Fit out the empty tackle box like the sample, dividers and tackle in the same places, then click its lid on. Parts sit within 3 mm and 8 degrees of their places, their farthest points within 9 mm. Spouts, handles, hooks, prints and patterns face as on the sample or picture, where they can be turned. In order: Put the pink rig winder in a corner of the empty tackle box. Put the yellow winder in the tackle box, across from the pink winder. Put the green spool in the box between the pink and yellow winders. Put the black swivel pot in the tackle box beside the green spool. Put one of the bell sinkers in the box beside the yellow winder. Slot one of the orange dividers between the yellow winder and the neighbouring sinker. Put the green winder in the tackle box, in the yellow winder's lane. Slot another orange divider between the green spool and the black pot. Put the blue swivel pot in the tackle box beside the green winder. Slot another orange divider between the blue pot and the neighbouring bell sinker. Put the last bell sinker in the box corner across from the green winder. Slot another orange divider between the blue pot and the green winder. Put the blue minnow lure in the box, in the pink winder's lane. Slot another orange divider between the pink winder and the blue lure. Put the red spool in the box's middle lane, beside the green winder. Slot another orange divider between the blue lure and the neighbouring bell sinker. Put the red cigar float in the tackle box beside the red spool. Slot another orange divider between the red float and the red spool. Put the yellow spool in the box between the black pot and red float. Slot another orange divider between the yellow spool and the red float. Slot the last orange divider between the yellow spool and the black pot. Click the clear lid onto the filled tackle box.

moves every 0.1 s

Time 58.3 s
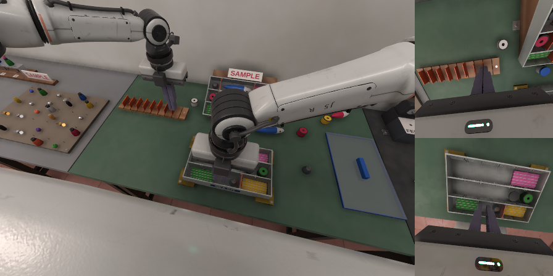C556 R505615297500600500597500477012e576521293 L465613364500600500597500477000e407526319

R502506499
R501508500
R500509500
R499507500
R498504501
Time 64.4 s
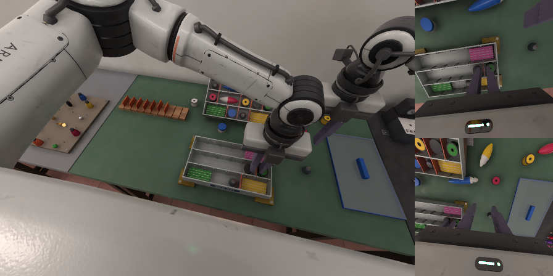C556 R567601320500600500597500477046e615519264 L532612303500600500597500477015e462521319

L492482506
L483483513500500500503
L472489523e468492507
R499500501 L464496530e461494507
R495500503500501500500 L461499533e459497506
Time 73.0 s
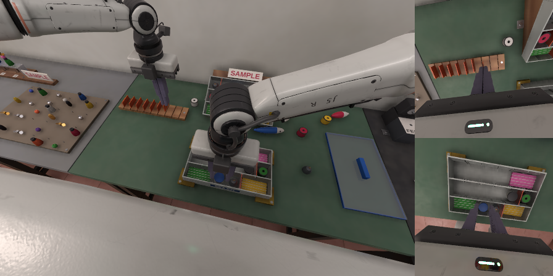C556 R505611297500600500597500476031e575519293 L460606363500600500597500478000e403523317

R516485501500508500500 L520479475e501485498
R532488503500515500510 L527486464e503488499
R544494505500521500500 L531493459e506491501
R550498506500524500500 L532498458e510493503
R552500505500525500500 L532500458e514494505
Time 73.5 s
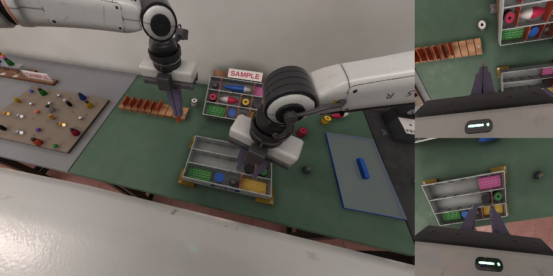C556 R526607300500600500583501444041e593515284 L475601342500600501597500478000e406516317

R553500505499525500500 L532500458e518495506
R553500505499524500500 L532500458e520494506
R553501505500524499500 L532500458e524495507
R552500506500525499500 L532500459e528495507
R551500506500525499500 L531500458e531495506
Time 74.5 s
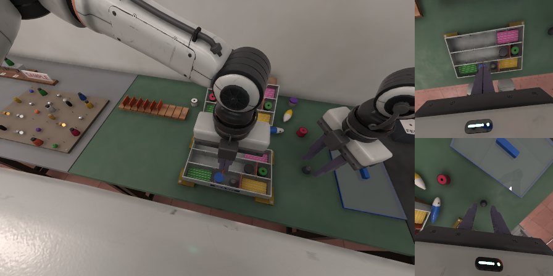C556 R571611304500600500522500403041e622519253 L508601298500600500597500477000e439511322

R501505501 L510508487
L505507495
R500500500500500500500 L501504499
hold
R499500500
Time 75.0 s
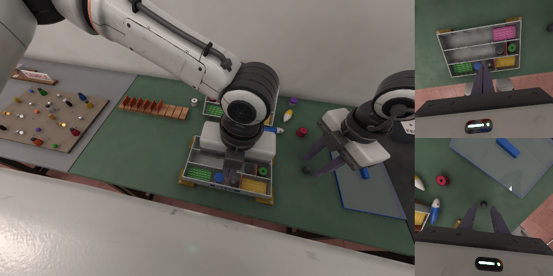C556 R572612304500600500522500403041e622520254 L510604296500600500597500477000e443513322

hold
hold
R500505500500510500500 L500503500
R501510500500518500500 L500506500
R501514500500513500500 L500508500
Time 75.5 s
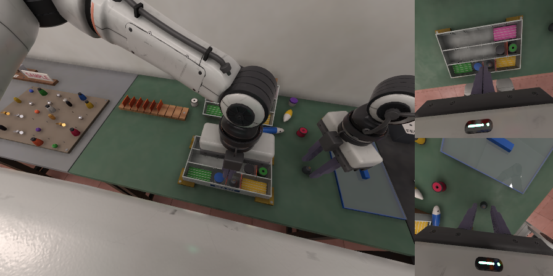C556 R572615304500600500506500400041e622521254 L509605296500600500597500477000e443513322

R500516500 L501510500
R500513500 L500514500
R500508500 L500518500
L500520500
R500501501 L500519500e507506500
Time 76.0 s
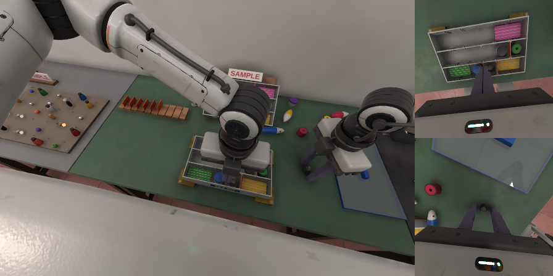C556 R572620304500600500505500400041e621523256 L510613296500600500597500477000e445518323

L500514500e505504500
Le501505501
L499504500500500500500
L499501500
L500500500
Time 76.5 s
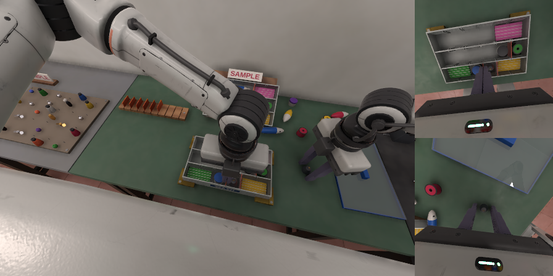C556 R572620304500600500505500400041e621524256 L510614296500600500597500477000e445518323

R500499500500500500481 L500500500500500500513
hold
R500500500
hold
hold
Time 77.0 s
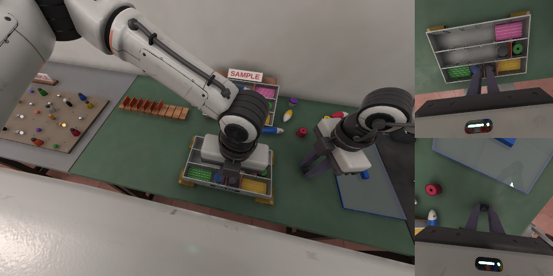C556 R572620304500600500505500400024e621524256 L510614296500600500597500477014e445518323

hold
hold
R500500500500500500497
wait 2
R500494500 L500492500
R499488500500499500500 L499484501
R495481501500497500500 L493481507
R488476503500494500500 L486483516500500500504
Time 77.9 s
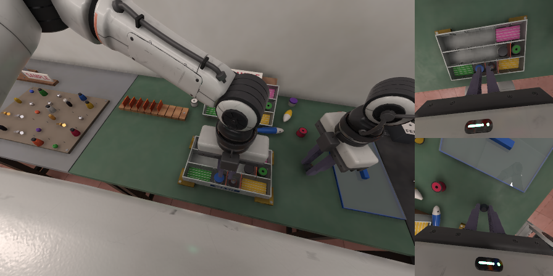C556 R570614304500600500508500400024e621522255 L507607298500600500597500477014e442515323

R474477507500487500500e487485517 L478489527
R461481510500481500500 L472496535
R453487512500479500500 L469500538e462501497
R450493512500478500500 L469500538e465500495
R450497512500477500500 L469500538e468502494
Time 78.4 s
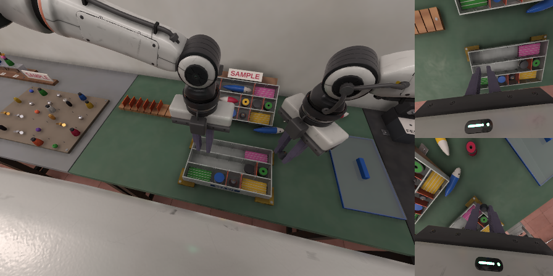C556 R547606310500600500545500410024e609515271 L492605318501600500597499477018e422514321

R450499512500477500500 L469500538
R450500512500477501500 L469500539
R451500512500478501500 L469501539
R451500513500478501500e460503524 L469501538
R450500513501477501500e456504522 L469500538
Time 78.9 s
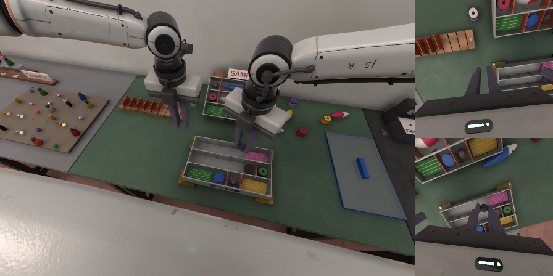C556 R519606318500600499579499438024e587517288 L475605340501600500597499477018e406518318

R450499513501477501500e456507519 L469500538
R452500512500478500500e457507515 L469500538
R456500511501480500500 L469500538
R462502509501483501500 L470500537
R474505506500488501500 L473500534e499502500
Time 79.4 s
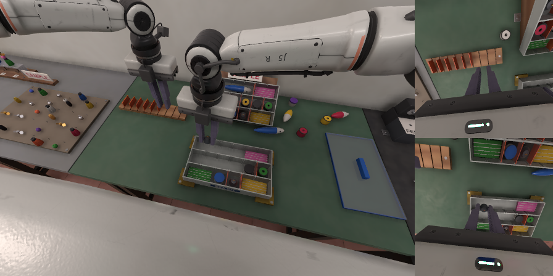C556 R495607324500600499596500472024e564521296 L458605361501600499597499477018e400521315

R485507504500493500500 L478501529
R494506502501497500500 L485505520
R499503501501499501500 L491508511
R500501500 L497506505
L500503502
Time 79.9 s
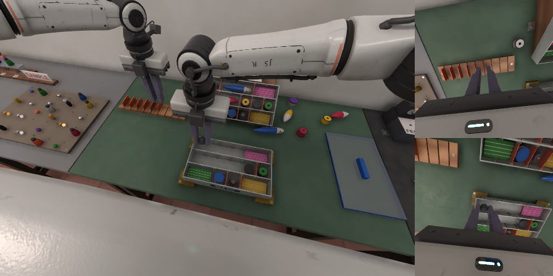C556 R492609324500600500597500477024e560523297 L452608369500600500597500477018e401523316

R500500500 L500502500
hold
hold
hold
R501503500500505500500 L499502500500499500500
R500507500500509499500 L499505500
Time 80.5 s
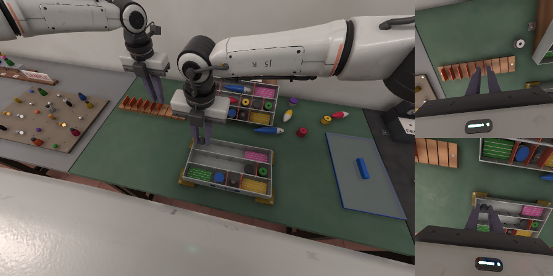C556 R492610324500600500596500474024e560524297 L452609369500600500597500477018e401523316

R500513500500506499500 L499509500
R500516500500502500500 L499510500
R500516500 L500508500
R500514499 L501505500
R500509499
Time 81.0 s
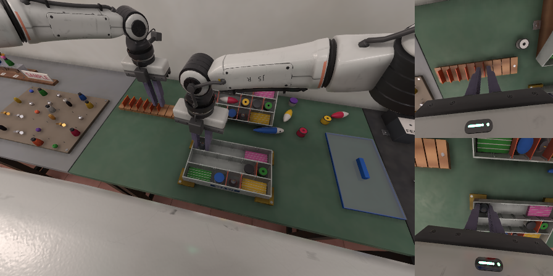C556 R492618324500600500595500468024e559528297 L451613369500600500597500478018e401525316

R500504500
hold
hold
R500500500500500500503 L500500500500500500483
hold
hold
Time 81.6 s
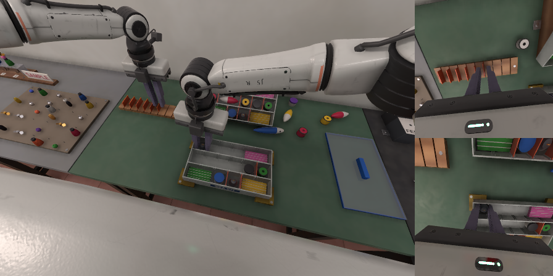C556 R492619324500600500595500468027e558529297 L451613369500600500597500478017e401525316

hold
hold
hold
hold
hold
R500492500
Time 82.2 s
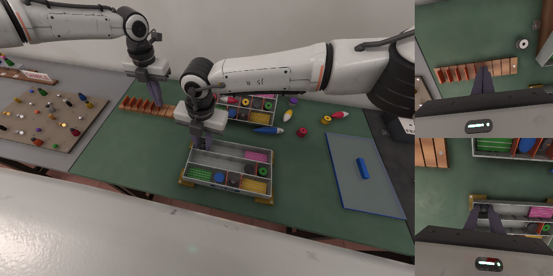C556 R492619324500600500595500468027e558529297 L452613369501600500597499478000e401525316

R500485500
R500484500
R500486500
R506490499
R512495498
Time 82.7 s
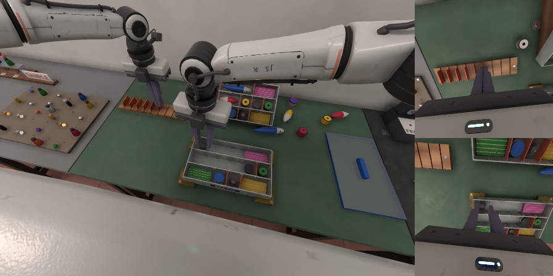C556 R494611324500600500595500468027e560525297 L452613369501600500597499478000e401525316

R517498496
R519500495
R516502496
R510504498
R505510499
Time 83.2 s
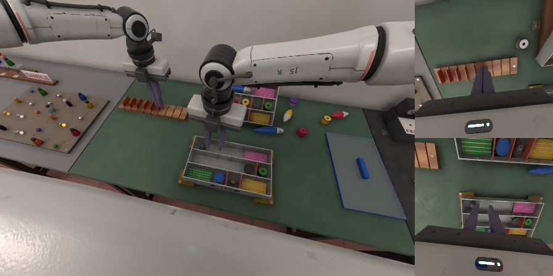C556 R502612322500600500595500468027e569524295 L452613369501600500597499478000e401525316

R501516500
R500517500
R499514500
R498507500
R497502501
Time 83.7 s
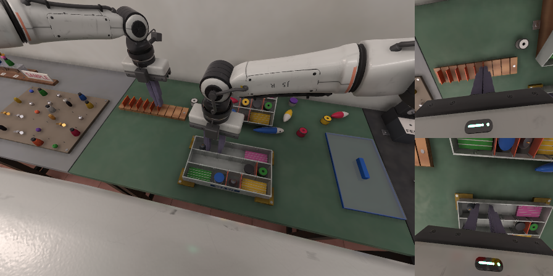C556 R501619322500600500595500468027e568528296 L452613369501600500597499478000e401525316

R496500501
R495500501
R496500501
R498500501 L499499500
L499493500
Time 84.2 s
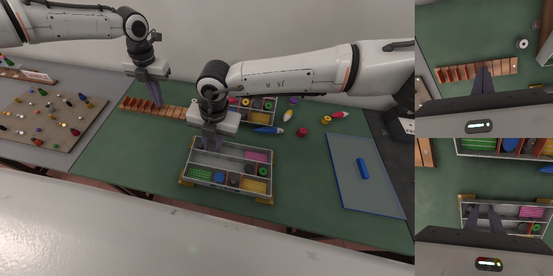C556 R500619323500600500595500468027e566528296 L452613368501600500597499477000e401525316

R501499500 L499484499
R501494499 L504477494
R500489499e501490499 L511475486e499484497
R501481500 L519480474
R503475501 L526486463
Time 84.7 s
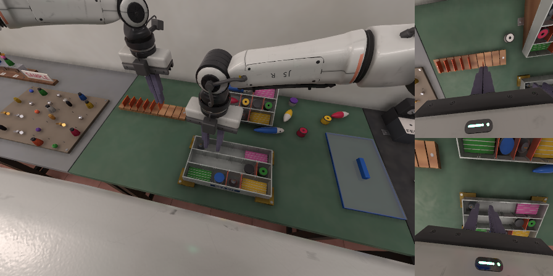C556 R500612322500600500595500468027e567524296 L457602360500600500597500478000e399519315

R517478506497497501500 L529492458
R533486512494494502540 L530497458
R543494516493494502540 L531500458
R546499517492493502540 L531500458e514492505
R546500517492492501540 L530500457e518490506
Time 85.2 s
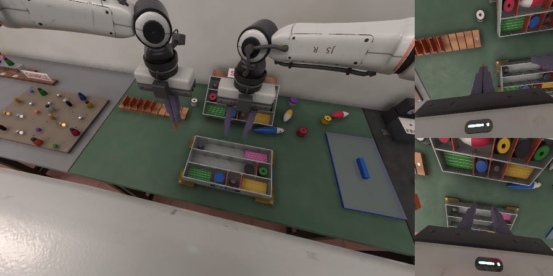C556 R521607330497599488598500479055e579524292 L474600336500600501597500478000e403515315

R547501517492493501540 L530500457
R547501517492493501540 L530500458
R546501517493492501540 L530500458
R541501515494493500540 L530500457499501500500
R535503513495494499540 L530500458
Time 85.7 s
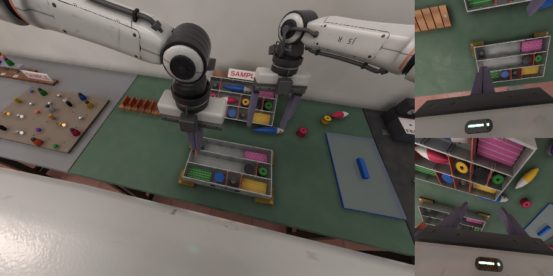C556 R545608338497596474600501492106e583529291 L490600312499600501597501477000e417512320

R523507509496496499526 L527501462e535493505
R513509505498498499500 L523502468
R505508502 L516505477
R501505501 L509508487
L504506495
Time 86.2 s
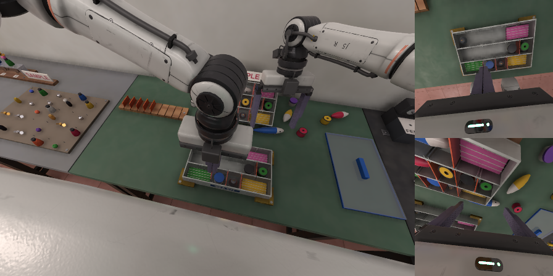C556 R550611340499596471600500495121e581533292 L500603298499600500597501477000e433510322

L501504499
L500502500
hold
hold
R500505501500499501500 L500502500
R500510502 L501505499
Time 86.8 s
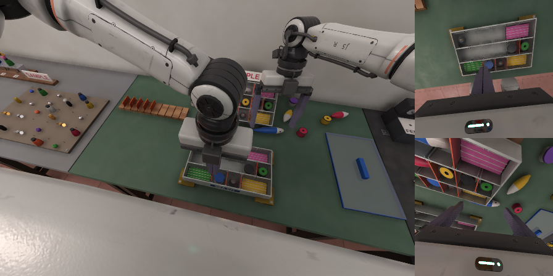C556 R551612341499596471600500496121e581533292 L500604298500600500597500477000e433511322

R500515501 L501508499
R500516500 L500511500
R500513500 L499515501
R500511501 L500518500
L500520500
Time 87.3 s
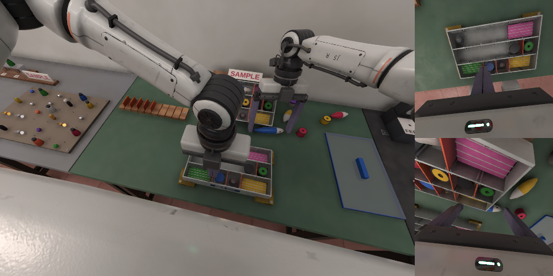C556 R550618341498596471600501497121e580537293 L500610299500600501597500477000e435515323

L500520500
L500514500
hold
L500503500
R502503503 L500500500
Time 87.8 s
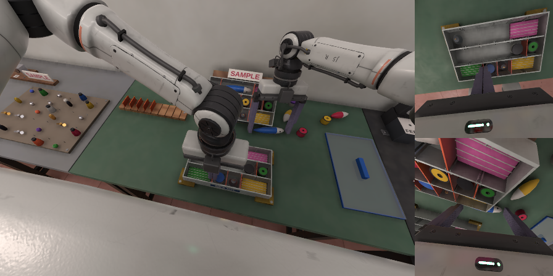C556 R550619341497596471600502497121e580537293 L500614299500600500597500477000e436517324

L500499500
hold
R502503502500502498481 L500499500500500500513
hold
hold
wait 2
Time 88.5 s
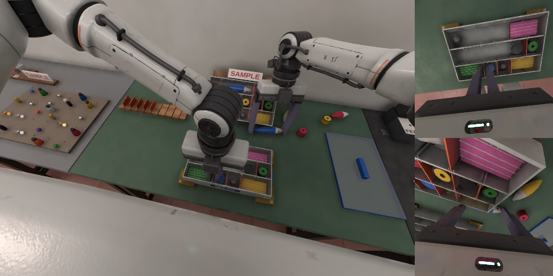C556 R549619340497595470600502498107e579537293 L500614298500600500597500477014e436517324

R506502504501502498497
hold
hold
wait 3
L501501502
hold
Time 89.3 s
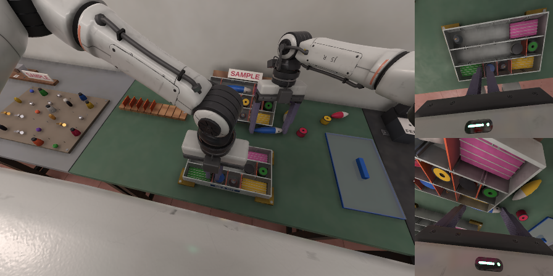C556 R549619340498596470600502498104e579537293 L500614299500600500597500477014e436517324

hold
L500500500
hold
R505501501 L500496501
R504500496 L500489501e497491498
R501497491 L497484505e491487497
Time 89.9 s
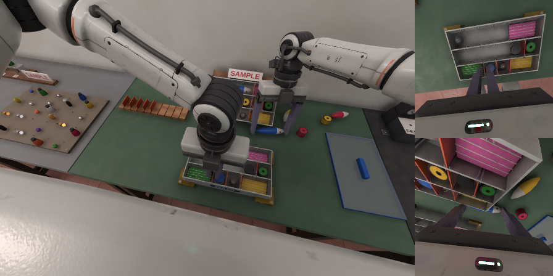C556 R550619339498596471600501497104e581537292 L500610299500600500597500477014e435515323

R497494487 L490482513500500499500
R497491490 L480486524500500499504
R499488495 L472493534499500500500
R498484498499501500500 L468498540
R494481497e499487500 L467500541
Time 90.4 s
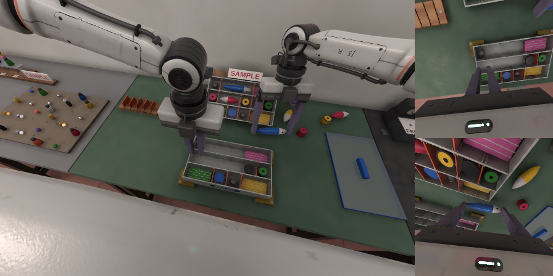C556 R548612335498596471600500495104e585533290 L486605316501600499597499477018e417514320

R484480493499502500500 L467500541
R471482488500504500500 L466500541e472503490
R461487484500505500500 L466501541e476502490
R458493482499505500500 L467500542
R457497482499505500500 L467500542
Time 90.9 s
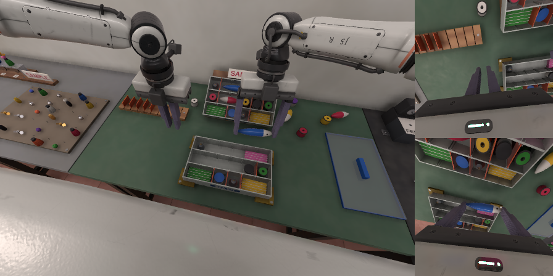C556 R530605327497596471599500488104e582527291 L468605339501600499597499477018e401516315

R457499482500505500500 L467500541
R460500483500505501500 L467500541
R466501485500504501500 L467500541
R475504488500503500500 L469501539e498502499
R484507493 L472501536
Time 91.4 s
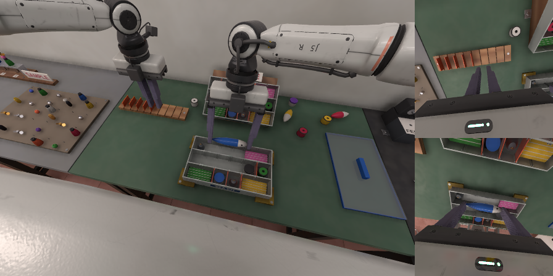C556 R511606319495596472598500480104e575527294 L450605362501600499597499477018e396520313

R492507497499501501500 L479502528
R497505499 L486507517
R500503500 L493508509
L498505504
L500503501
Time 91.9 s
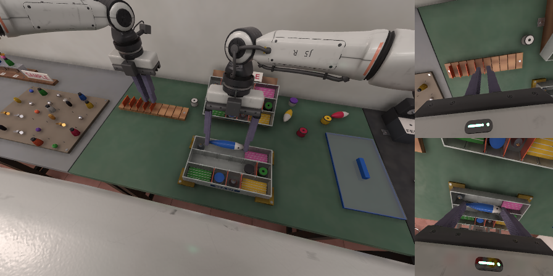C556 R510608319494595471598500479104e574529294 L445608369501600499597499477018e397522314

R500500500
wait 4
L500499499
hold
hold
hold
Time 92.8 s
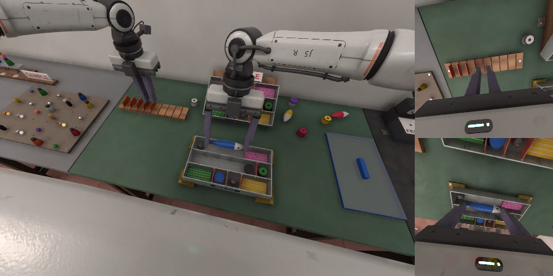C556 R510608319494595471598500479104e574529295 L445608368500600500597499477018e397522314

R500503500501500500500 L501504500
R499506499 L501507500
R500508499 L500509500
R500509500 L500510500
R500511501 L500508500
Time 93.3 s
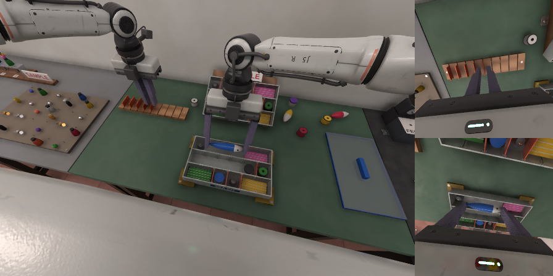C556 R510611319494596472598500479104e574530295 L445612368500600500597499477018e397524314

R499513500 L500505500
R500513500e497504501
R500512500
R500507500 L500500500
R500503500
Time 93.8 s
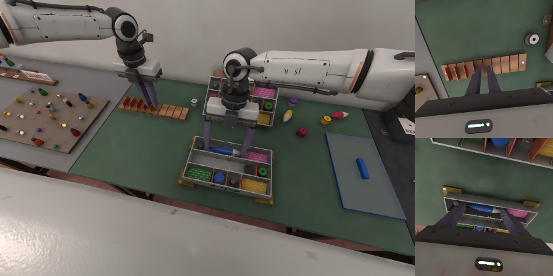C556 R510618319494596472598501479104e573533295 L445614368500600500597499477018e397525314

hold
R500501500500500499503 L500500500500500500483
hold
R500500500500500500500
hold
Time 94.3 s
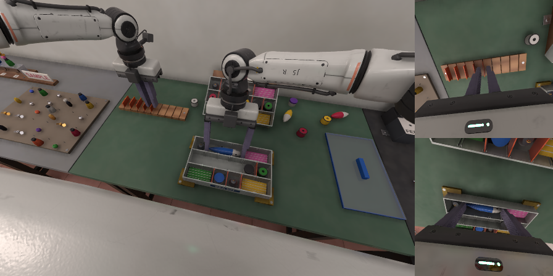C556 R510618319494596472598500479105e572534295 L445614368500600500597499477007e397525314

hold
hold
hold
hold
R500495500 L500492500
R500489500 L501484499
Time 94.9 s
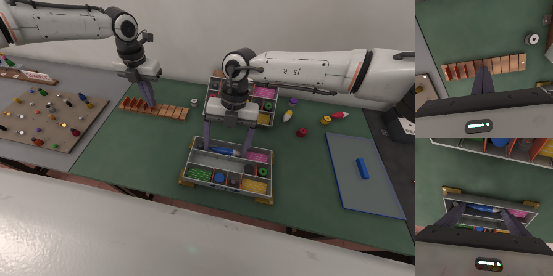C556 R510617319494596472598500479107e572533295 L445612368500600500597500477000e397524314

R500481500 L507478496
R503476501 L515476491
R517480505502500500500 L527480483e507486501
R532487509504500499460 L537487476e512486504
R542493512505500499460 L542493473500500501500
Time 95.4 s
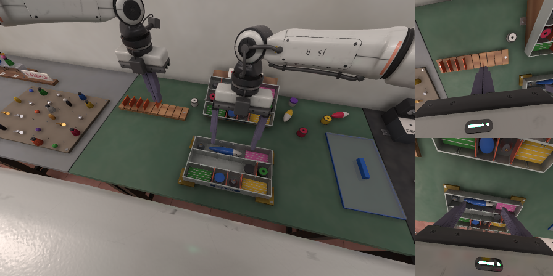C556 R517607321495597475598500479107e579527293 L456601361500600500597500477000e399518314

R545498513505501499460 L543497472
R546501514505501499500 L543500472
R546500514505500498460 L544501473e525494509
R546500514506500498500e524493485 L544500473e529493509
R546500514506500498500 L543500472e529495508
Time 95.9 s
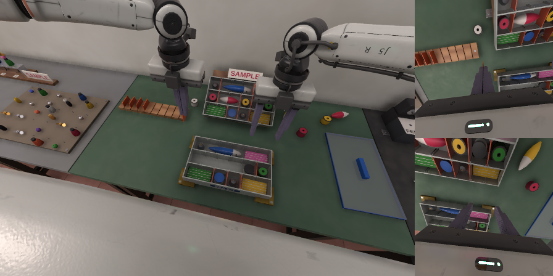C556 R543606328497599485598500478067e595524284 L480601345499600500597501477000e413514319

R546500513505501499500 L543500472e530496507
R546500514505501499500 L543500472e533496506
R546500514506500498500 L543500473
R545501513506500498500 L543500473
R539504511505501499500 L543500473
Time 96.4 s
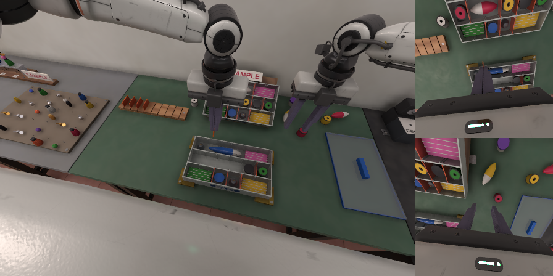C556 R566606335499600495598500478045e607524275 L502601331499600500597501477000e433513322

R532508509504501499500 L543500473e539499499
R521510506 L538501475e537498497
R511511504501500499500 L533501479
R504508502501500499500 L523505486
R500505500 L513508492
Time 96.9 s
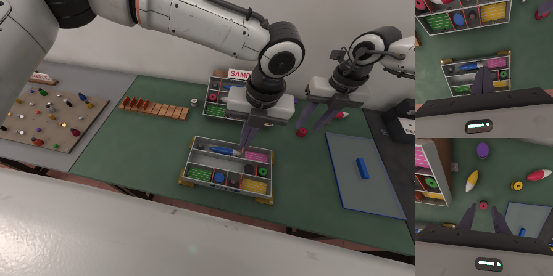C556 R579611339500600500597500477045e610527272 L523602317499600500597501477000e452514321

L505506497
L501504499
hold
hold
hold
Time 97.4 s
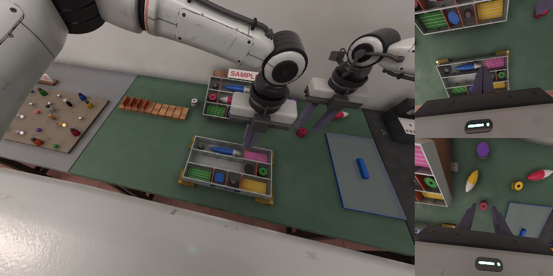C556 R579612339500600500597500477045e610527272 L525604316500600500597500477000e453515321

R499504500 L500502500
R499510501 L500505500
R500515500 L500509500
R500517500 L500511500
R500514500 L500514500
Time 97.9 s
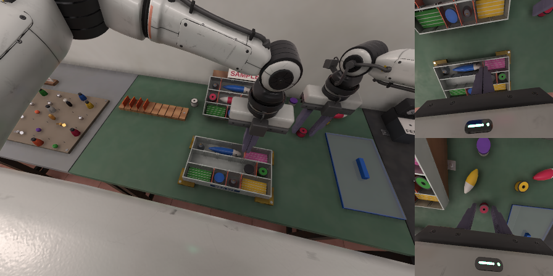C556 R579619339500600500597500477045e609530273 L525608316500600500597500477000e454517321

R500509500 L499518500
R501505500 L499521500
L500521500e503507500
L500515499e503505500
hold
